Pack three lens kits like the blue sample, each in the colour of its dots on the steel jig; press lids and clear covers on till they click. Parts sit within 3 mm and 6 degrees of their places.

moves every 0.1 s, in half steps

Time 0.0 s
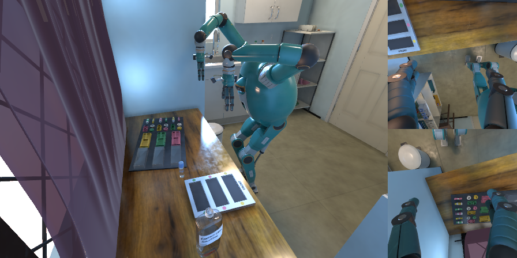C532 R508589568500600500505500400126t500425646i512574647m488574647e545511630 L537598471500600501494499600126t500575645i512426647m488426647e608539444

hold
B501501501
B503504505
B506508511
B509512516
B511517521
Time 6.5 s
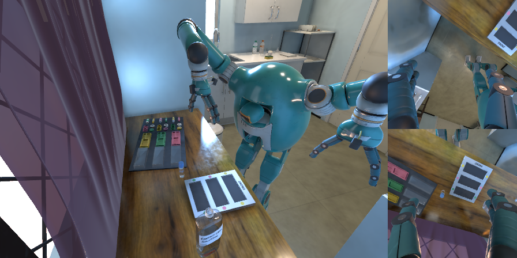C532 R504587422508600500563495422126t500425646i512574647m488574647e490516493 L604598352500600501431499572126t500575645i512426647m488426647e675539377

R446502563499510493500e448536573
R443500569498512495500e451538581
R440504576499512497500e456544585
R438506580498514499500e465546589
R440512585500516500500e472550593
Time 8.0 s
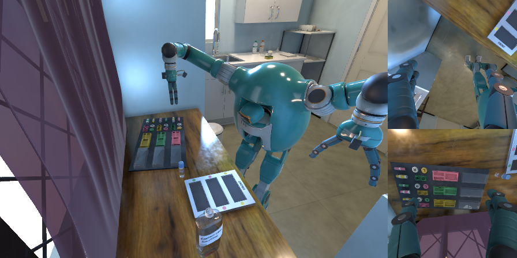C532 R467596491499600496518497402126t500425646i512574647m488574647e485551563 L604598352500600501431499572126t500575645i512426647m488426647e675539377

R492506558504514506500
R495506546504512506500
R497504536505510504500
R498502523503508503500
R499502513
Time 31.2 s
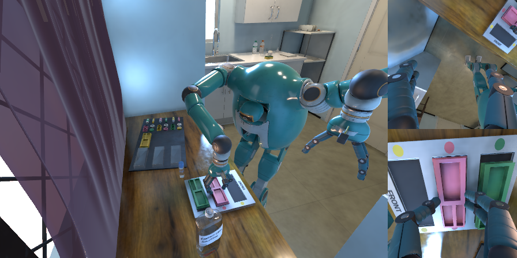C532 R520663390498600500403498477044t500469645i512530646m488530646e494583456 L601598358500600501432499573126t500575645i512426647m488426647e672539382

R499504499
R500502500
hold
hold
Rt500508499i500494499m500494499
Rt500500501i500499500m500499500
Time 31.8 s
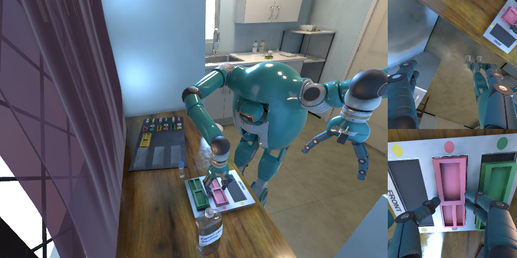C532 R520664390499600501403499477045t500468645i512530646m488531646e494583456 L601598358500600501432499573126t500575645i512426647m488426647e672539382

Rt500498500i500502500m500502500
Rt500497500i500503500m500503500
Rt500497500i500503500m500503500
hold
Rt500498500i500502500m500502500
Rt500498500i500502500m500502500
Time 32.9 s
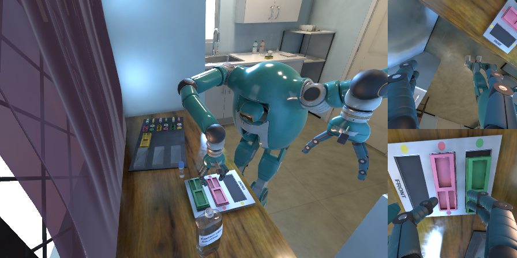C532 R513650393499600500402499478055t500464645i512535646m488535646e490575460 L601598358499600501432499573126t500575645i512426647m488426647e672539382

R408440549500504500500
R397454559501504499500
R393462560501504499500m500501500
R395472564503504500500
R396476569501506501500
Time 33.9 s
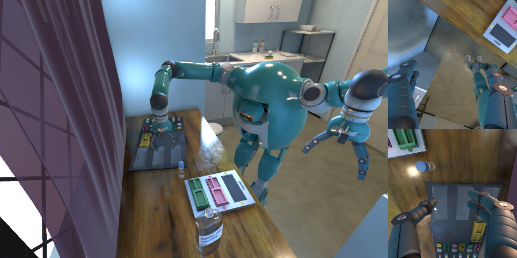C532 R458635432500600500401500486058t500462645i512537646m488537646e465564503 L601598358500600501432499573126t500575645i512426647m488426647e672539382

R412498593501504501500
R415502596501504501500
R419504597500504500500
R422508600500504500500
R427512604500504500500e506496572
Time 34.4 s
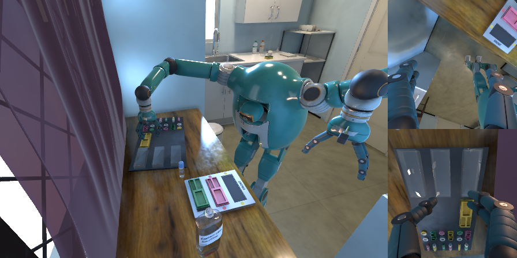C532 R435636460500600500401500489058t500462645i512537646m488537646e463564526 L601598358500600501432499573126t500575645i512426647m488426647e672539382

R431520605500504500500e507498562
R434526605500506500500e508506558
R441538597e507510546
R452552581500504500500
R469552553
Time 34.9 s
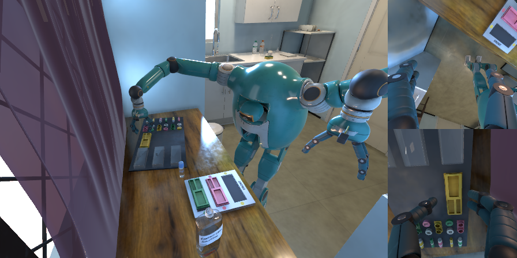C532 R420647485501600500400501494058t500462645i512537646m488537646e465566540 L601598358500600501432499573126t500575645i512426647m488426647e672539382

R486542525
R496524504501500501500
R500512500
R501506499
hold
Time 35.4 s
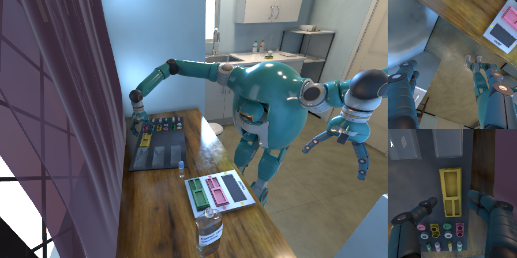C532 R419652487500600501400500494058t500462645i512537646m488537646e465569540 L601598358500600501432499573126t500575645i512426647m488426647e672539382

R500500500
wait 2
R501514514
R500530527
R500544527
R500548516
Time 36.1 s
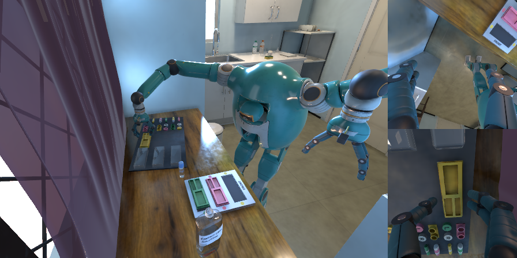C532 R419657491500600501400500494058t500462645i512537646m488537646e465570542 L601598358500600501432499573126t500575645i512426647m488426647e672539382

R499544507
R500534503
R500520500
R500512500t500504500i500496500m500496500
Rt500505500i500495500m500495500
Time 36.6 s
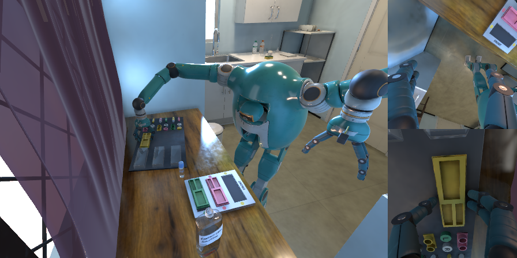C532 R419666492500600501400500494057t500463645i512536646m488536646e465574541 L601598358500600501432499573126t500575645i512426647m488426647e672539382

hold
Rt500505500i500495500m500495500
Rt500499500i500495500m500495500
R500500500t500499500m500501500
Rt500506499m500497499
Rt500508499i500499500
R500496500i500498500
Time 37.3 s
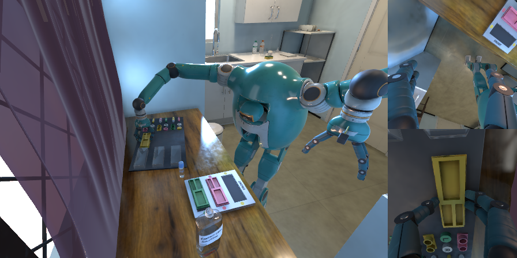C532 R419666492500600501400500494047t500467645i512531647m488531646e465574541 L601598358500600501432499573126t500575645i512426647m488426647e672539382

R500478500i500497499m500496500
R504458498t500506499i500495499m500495500
R524454491t500507499i500494499m500494500
R547460480500498500500t500508499i500494499m500493499
R579470465500496500500t500509498i500493498m500492498e507472514
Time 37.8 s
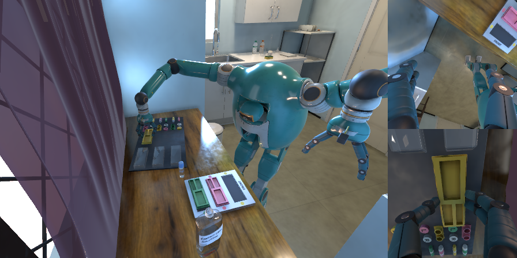C532 R424656490500600501400500493046t500468645i512531647m488531647e466569544 L601598358500600501432499573126t500575645i512426647m488426647e672539382

R603476453500496500500t500510498i500492498e506474511
R613482448500496500500t500511497i500491498m500491498e503482503
R613488445499496501500e498490487
R613492442t500513497i500491498m500490498
R611492438499496499500
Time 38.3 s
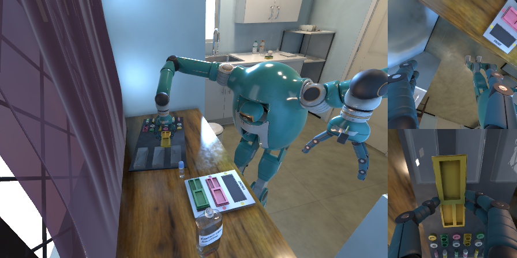C532 R457652473497600500401497489045t500468645i512530646m488530646e467565543 L601598358500600501432499573126t500575645i512426647m488426647e672539382

R609494434499496499500t500515497i500489498m500489498
R608496433500496500500t500515496m500488497
R605498430500496500500e486510416
R603498426499496499500t500516496i500488497m500487497e491508401
R600500423499496501500
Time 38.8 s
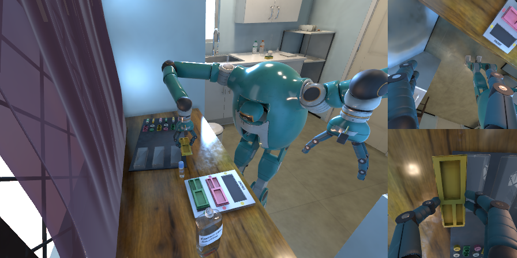C532 R486651453496600499401496485044t500469645i512530646m488530646e463567523 L601598358500600501432499573126t500575645i512426647m488426647e672539382

R597502420499496501500
R594500415497496500500
R591502412499496499500e527516379
R590504411500496500500e539514377
R588506407499496501500e549516381
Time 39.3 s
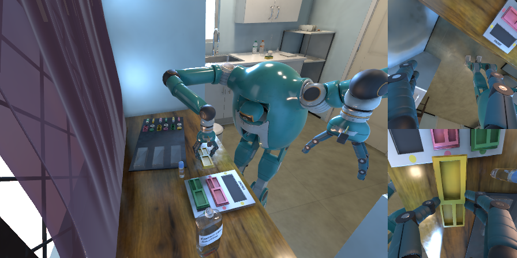C532 R511652429495600499402495481044t500469645i512530646m488530646e468572490 L601598358500600500432499573126t500575645i512426647m488426647e672539382

R585508404499496501500
R581510403499496501500
R578512403497496500500
R576516405497496500500
R567520412496496502500
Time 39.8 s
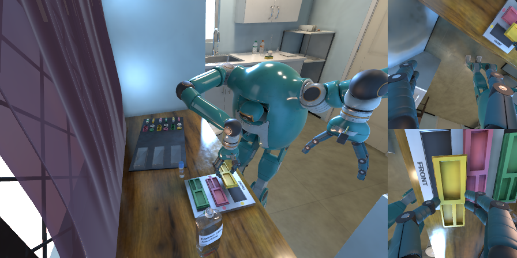C532 R533655403495600498403495478044t500469645i512530646m488530646e487578462 L601598358500600501432499573126t500575645i512426647m488426647e672539382

R554524425496496502500
R531526453
R512524481
R501516496
R501508499
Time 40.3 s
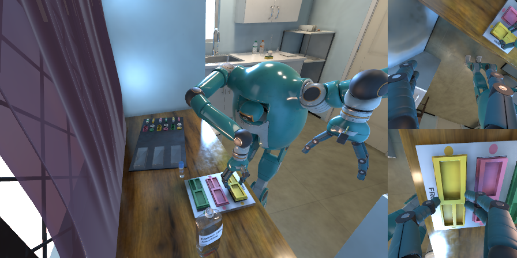C532 R540661394494600497403494477044t500469645i512530646m488530646e498583453 L601598358500600501432499573126t500575645i512426647m488426647e672539382

hold
hold
hold
R497506500500500503500
R497512500502500504500
R500510506
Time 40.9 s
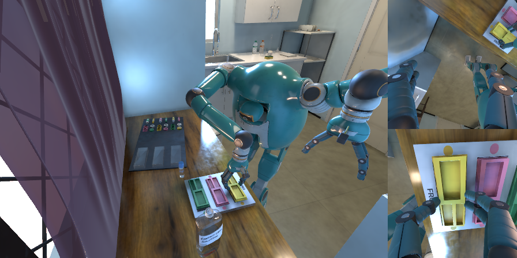C532 R539662394493600497403492477044t500469645i512530646m488530646e499584453 L601598358500600501432499573126t500575645i512426647m488426647e672539382

R503502508
R502502504504500493500
R497502500508500488500
R499504499
R500504497
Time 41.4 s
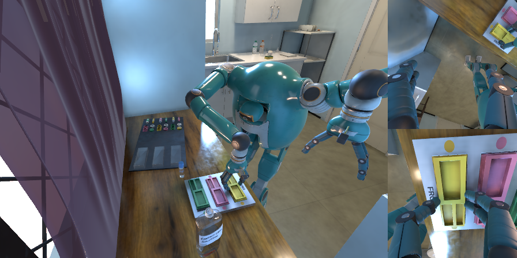C532 R540663395498600501403498477044t500469645i512530646m488530646e498586454 L601598358500600501432499573126t500575645i512426647m488426647e672539382

R501504499
R500502500500500500500
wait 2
Rt500508498i500494499m500493499
Rt500501500i500499500m500499500
Rt500498500i500501500m500501500
Rt500497500i500503500m500503500
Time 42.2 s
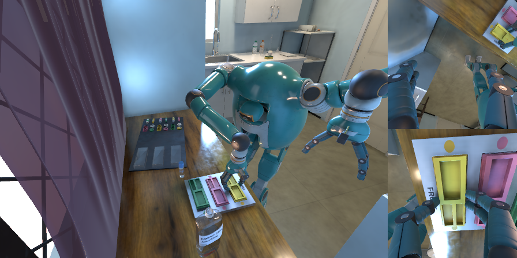C532 R540664395498600501403499477047t500467645i512532646m488532647e499586454 L601598358500600501432499573126t500575645i512426647m488426647e672539382

Rt500496500i500504500m500504500
Ri500503500m500503500
Rt500497500
Rt500497500
R500488500
R499466499
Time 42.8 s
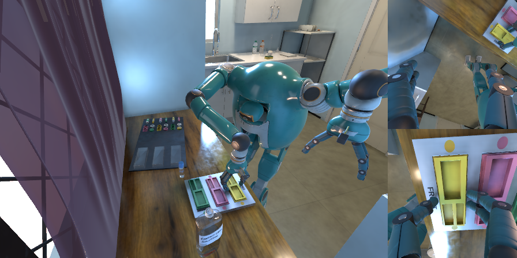C532 R540663395498600501403498477054t500464645i512535646m488535647e498586454 L601598358500600501432499573126t500575645i512426647m488426647e672539382

R484440494
R461422487
R433422476503500500500t500499500i500502500m500502500
R410438469
R396460464
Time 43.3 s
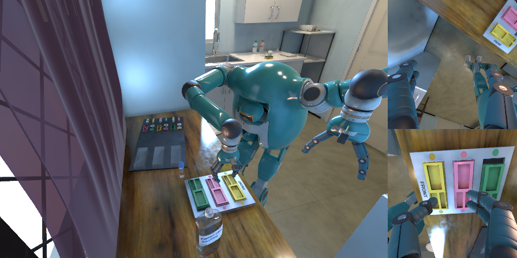C532 R526645390498600502403499477056t500463645i512536646m488536647e494576456 L601598358500600501432499573126t500575645i512426647m488426647e672539382

R389478463501500499500
R397500465
R420524472501500501500
R449536482
R477534493
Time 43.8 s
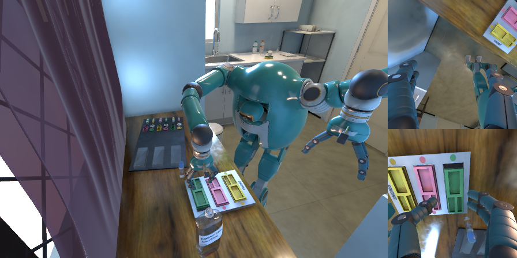C532 R502647383500600504403501477057t500462645i512537646m488537647e496579455 L601598358500600501432499573126t500575645i512426647m488426647e672539382

R494522498
R499512499
R500506500
hold
hold
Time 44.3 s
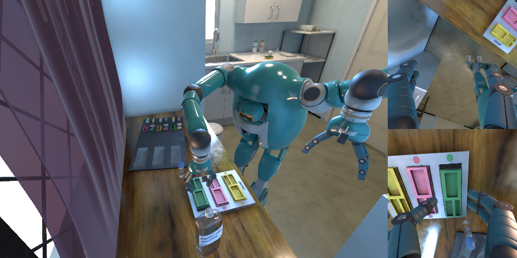C532 R501650383499600504403500477057t500462645i512537646m488537647e496580454 L601598358500600501432499573126t500575645i512426647m488426647e672539382

hold
R498514514
R493530529
R492542527
R495546517
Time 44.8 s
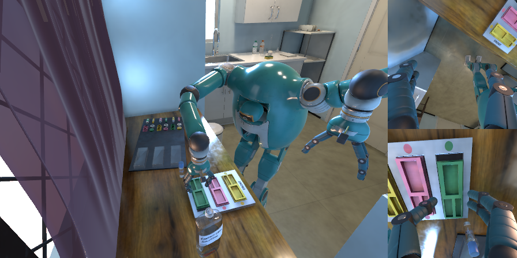C532 R500657387499600504403500477057t500462645i512537646m488537647e492583458 L601598358500600501432499573126t500575645i512426647m488426647e672539382

R499544510
R500534503
R500522500
R500512500
hold
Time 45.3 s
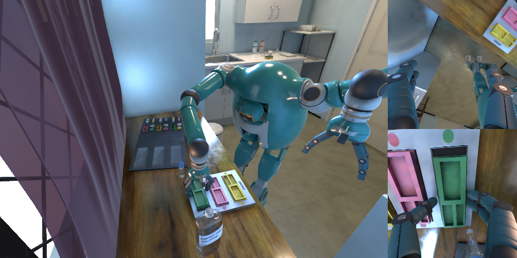C532 R500664388499600504403500477057t500462645i512537646m488537647e492587458 L601598358500600501432499573126t500575645i512426647m488426647e672539382

hold
Rt500504500i500496500m500496500
Ri500495500m500495500
Rt500505500i500495500m500495500
Rt500504500i500495500m500495500
Rt500504500i500495500m500495500
Rt500500501i500499500m500499500
Rt500505499i500497499m500496499
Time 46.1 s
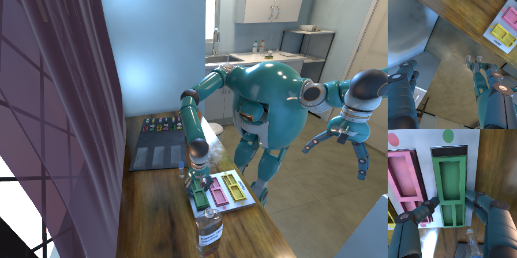C532 R500664388499600504403500477047t500467645i512531646m488531647e492587458 L601598358500600501432499573126t500575645i512426647m488426647e672539382

Rt500507499i500496499
R500498500t500508498i500495499m500495499
R500480500t500508498i500494499m500494499
R500462497t500509498i500493499m500493499
R503468487493498505500m500492499
R509488478488498508500t500510498i500492498
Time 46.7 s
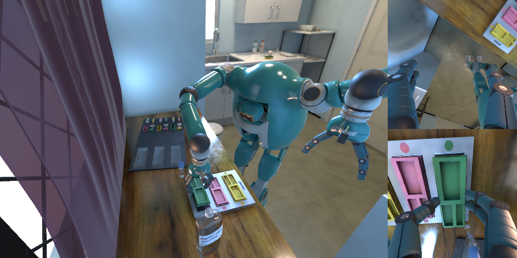C532 R501658386497600500403497476045t500468645i512531646m488531647e491584459 L601598358500600501432499573126t500575645i512426647m488426647e672539382

R506510484492500506500t500511497i500491498m500491498
R502520494
R500518500t500513497i500490498m500490497
R500508500
Rt500515497i500489498m500488498
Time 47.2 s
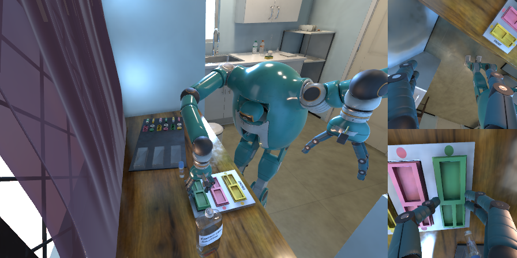C532 R501661385495600498403494476045t500469645i512530646m488530646e492586458 L601598358500600501432499573126t500575645i512426647m488426647e672539382

hold
hold
R497508500499500501500t500515496i500488497m500487497
R497514500499502504500
R500510506
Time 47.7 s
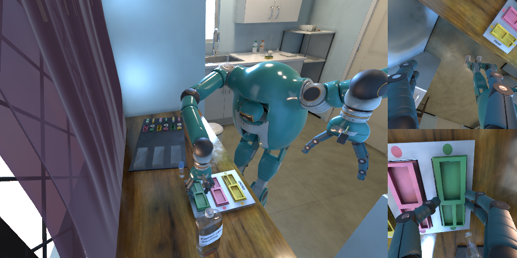C532 R501663385493600497403493477044t500469645i512530646m488530647e493586458 L601598358500600501432499573126t500575645i512426647m488426647e672539382

R503504508
R500502506504500496500
R499504499508500491500
R499506499507500493500
R499504499
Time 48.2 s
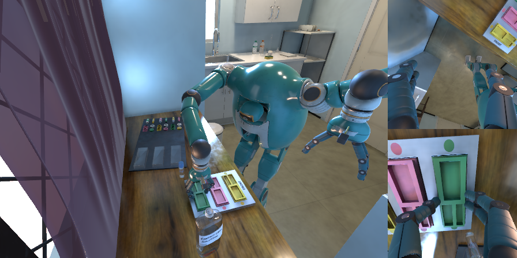C532 R501664386498600501403498477044t500469645i512530646m488530647e494587457 L601598357500600501432499573126t500575645i512426647m488426647e672539382

R500504500
hold
R500504500500500500500
hold
Rt500511497i500491498m500490498
Rt500504499i500497499m500497499
Rt500499500i500501500m500501500
Rt500498500i500502500m500502500
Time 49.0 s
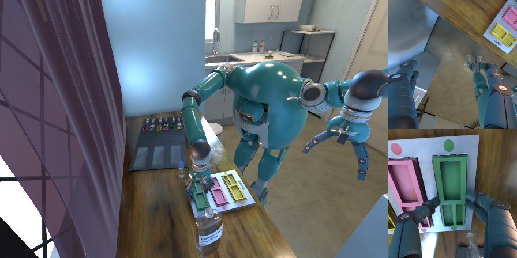C532 R501664386498600501403499477047t500468645i512532646m488532647e494588457 L601598358500600501432499573126t500575645i512426647m488426647e672539382

Rt500496500i500503500m500503500
Ri500503500m500503500
Rt500496501
Rt500496501i500501500
R500498500t500496501
R500480500t500496501
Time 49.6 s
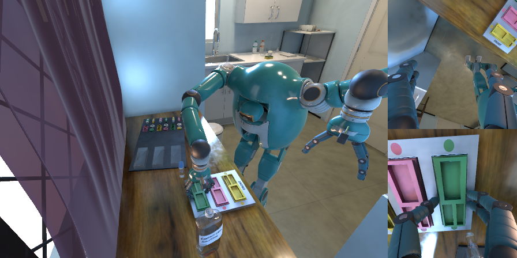C532 R501664386498600502403499477053t500465645i512535646m488535647e494588457 L601598358500600501432499573126t500575645i512426647m488426647e672539382

R500458503
R499448523t500499500
R499454550500502500500t500504500i500496500m500496500
R498462584t500512500i500488500m500488500
R495470611501504499500t500512500m500488500
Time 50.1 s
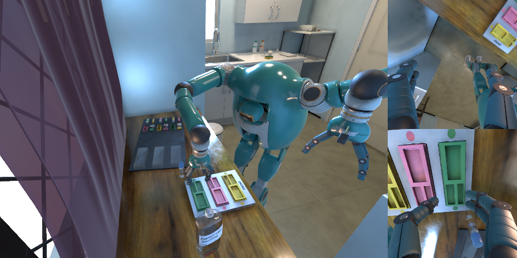C532 R501652396497600501403497477047t500467646i512531646m488531647e483579467 L601598357500600501432499573126t500575645i512426647m488426647e672539382

R492476624t500513500i500488500m500487500e427466598
R492482627501504499500t500503499i500499500m500498499e437468602
R489486627501506499500t500508498i500495499m500494498e447474605
R485488626t500502500i500499500m500499500
R479492626503504497500t500507498i500495499m500494499
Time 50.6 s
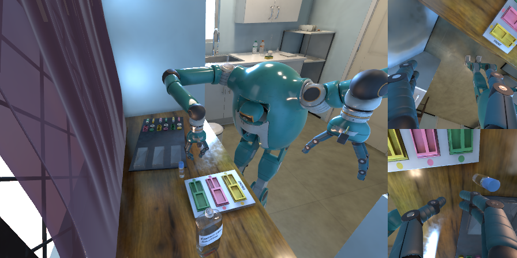C532 R497647430497600500402497481023t500480645i512521646m488520646e466571495 L601598358499600501432499573126t500575645i512426647m488426647e672539382

R476494626503504497500t500501501i500498501m500499501
R472494625501504499500t500503500i500498500m500498500
R469496622501504499500t500508498i500494499m500495499
R466498622501504499500t500499500i500499500m500500501e509472631
R462498621501504499500t500496501m500501501
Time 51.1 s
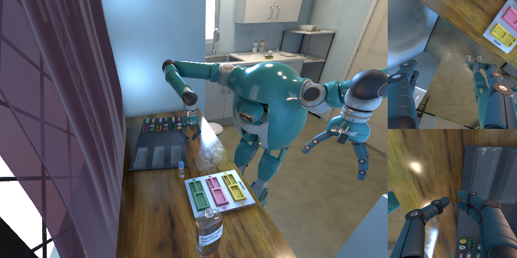C532 R489646464498600500401498485013t500486644i512516646m488516646e464566531 L601598358500600501432499573126t500575645i512426647m488426647e672539382

R458498617501504499500
R453500616501504499500
R450504616501504499500m500501500
R447504614501504499500
R443506613500504500500
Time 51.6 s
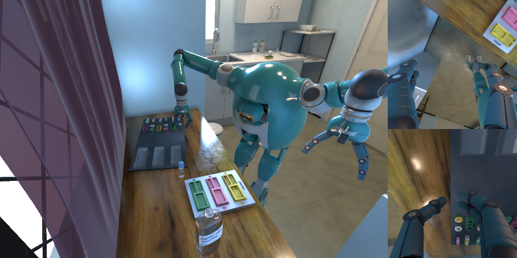C532 R476646497499600500401499489020t500480645i512518646m488518647e479558565 L601598358499600501432499573126t500575645i512426647m488426647e672539382

R440508610500504500500
R437512607503504500500i500501500
R437516604503504500500
R445520590500504500500
R455524569e518498516
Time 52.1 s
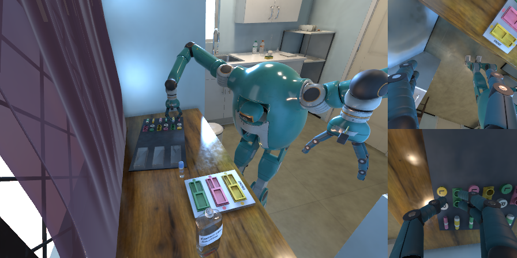C532 R460649526500600501400500493021t500480645i512518646m488518647e494550579 L601598358500600501432499573126t500575645i512426647m488426647e672539382

R474526541
R491524513
R499518501
R499508499
R500502500500502500500
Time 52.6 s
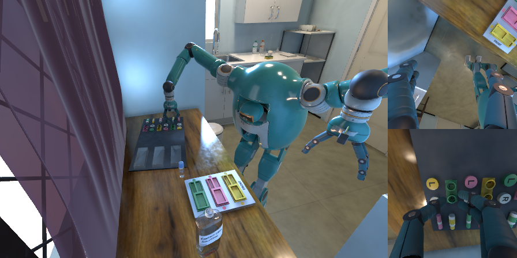C532 R457655531500600501400500493021t500480645i512518646m488518647e493552579 L601598358500600501432499573126t500575645i512426647m488426647e672539382

hold
hold
R500510500
R499522501
R499530501
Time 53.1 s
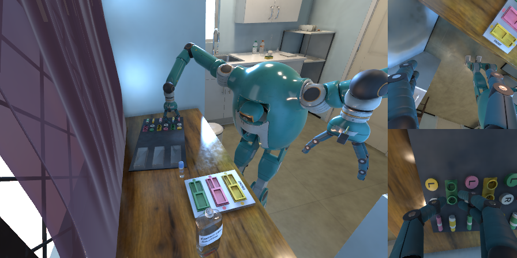C532 R457657531500600501400500493021t500480645i512518646m488518647e492552578 L601598358500600501432499573126t500575645i512426647m488426647e672539382

R499532501
R500534500
R500532500
R500522500
R499510501t500504500i500497500m500495500
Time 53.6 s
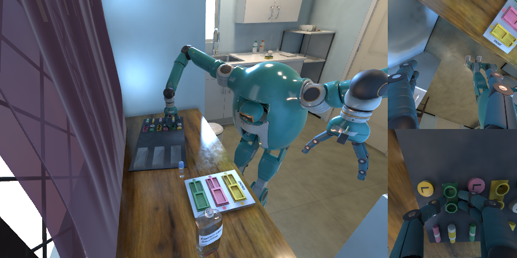C532 R457665531500600501400500493021t500480645i512518646m488518647e488555575 L601598358500600501432499573126t500575645i512426647m488426647e672539382

R500504500i500496500
Rt500505500i500496500m500494500
Rt500504500i500496500m500494499
Rt500499500i500496500m500494499
Rt500502499i500499500m500497499
Rt500506498i500497499m500495498
Rt500511496i500495498m500494497
